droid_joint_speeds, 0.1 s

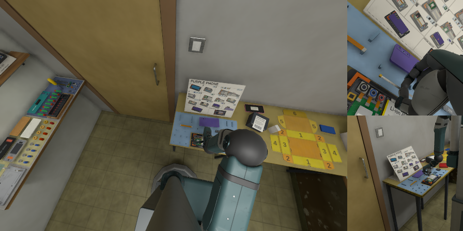R joints -82 62 115 -38 -1, 117 499 40, 2 7 -100, 12 99 7, 0, tips 17 39 107, 19 52 108, 6 44 70. Torso joints 802. Base. Head 100 66. Camera -71 232 908, -7 40 -91, 98 18 0

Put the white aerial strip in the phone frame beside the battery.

[0.03, 0.01, -0.01, 0.00, -0.01, 1.00, 0.000, 0.000, 0.000, 0.000, 0.000, 0.000, 0.000, 0.000, 0.000, 0.000, 0.023, 0.000, 0.00, 0.00, 0.00]
